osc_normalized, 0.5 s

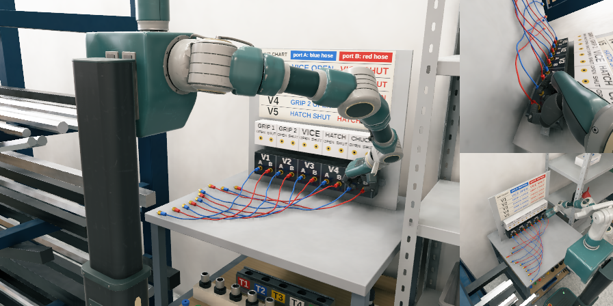R 679 -289 84, 53 -1 -85, 1 100 -1, 13, tips 17 26 107, 17 66 108, 7 43 74, -10 40 66, -22 40 59. Base. Camera -652 -736 562, 78 57 -26, 59 -81 0

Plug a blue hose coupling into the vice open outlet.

[-0.409, -0.001, 0.391, 0.007, 0.008, -0.002, 0.76, 0.000, 0.000, -0.006, 0.000, 0.000, 0.000, 0.000, 0.000, 0.000, 0.000, 0.000, 0.000, -0.001, -0.006, 0.004, -0.001, 0.000, -0.001]
